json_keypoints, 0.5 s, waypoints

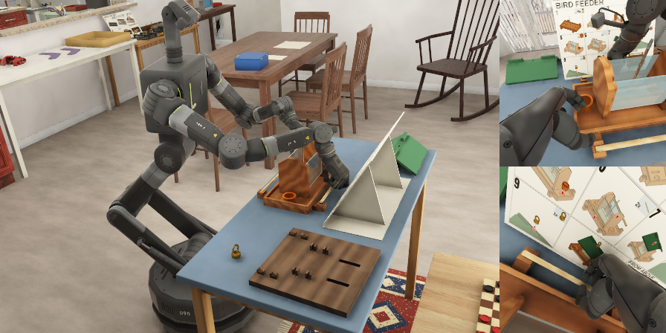R 624 -169 28, -28 14 -95, 90 -30 -31, 0, tips 17 37 105, 19 56 108, 6 45 63, -10 42 56, -22 41 51. L 487 16 68, -5 -53 -85, -100 9 0, 55, tips 15 -12 125, 24 -81 126, 6 -82 125, -10 -40 66, -21 -39 60. Base. Camera 740 -1654 860, -24 86 -44, 97 23 -8
{"right": {"points": [658.5, -185.3, 142.0, 615.3, -166.1, 31.2, 633.4, -172.0, 25.0], "thumb": [17.2, 36.6, 105.5], "index": [18.6, 55.8, 107.9], "middle": [6.3, 45.0, 62.6], "ring": [-10.0, 42.3, 56.2], "little": [-21.6, 41.4, 51.1]}, "left": {"points": [492.4, 78.8, 170.1, 449.3, 19.2, 68.2, 524.0, 12.5, 68.1], "thumb": [15.1, -11.8, 124.7], "index": [24.1, -81.5, 125.5], "middle": [5.9, -82.1, 125.4], "ring": [-10.1, -40.0, 66.0], "little": [-21.2, -38.7, 60.0]}, "base": [0.0, 0.0, 0.000]}

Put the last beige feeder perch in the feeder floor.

{"right": {"points": [657.9, -185.6, 127.6, 614.8, -165.8, 17.0, 632.8, -171.9, 10.7], "thumb": [17.8, 41.6, 103.2], "index": [19.3, 50.6, 104.6], "middle": [6.3, 45.0, 62.5], "ring": [-10.1, 42.5, 55.9], "little": [-21.2, 41.4, 51.1]}, "left": {"points": [492.4, 78.7, 170.2, 449.2, 19.2, 68.2, 524.1, 12.4, 68.2], "thumb": [15.1, -12.1, 124.7], "index": [24.1, -81.6, 125.5], "middle": [5.8, -82.2, 125.4], "ring": [-10.2, -40.2, 65.4], "little": [-20.9, -38.6, 60.0]}, "base": [-0.1, 0.1, 0.000]}
